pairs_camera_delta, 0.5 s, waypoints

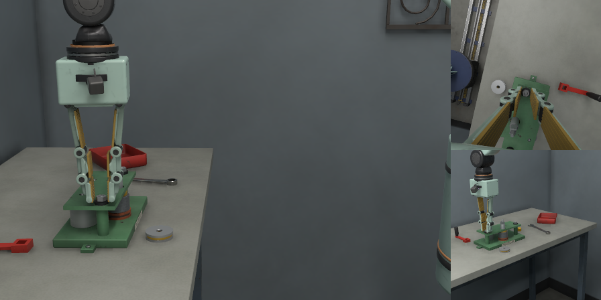R -232 70 1057, 0 97 25, -99 3 -10, 26. Base. Camera 440, 0 -97 -25

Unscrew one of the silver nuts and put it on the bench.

position x=+0 y=+0 z=+0 rotation rx=+0.1 ry=+45.9 rz=+11.8 | base forward=+0 left=+0 turn_left=+0.0
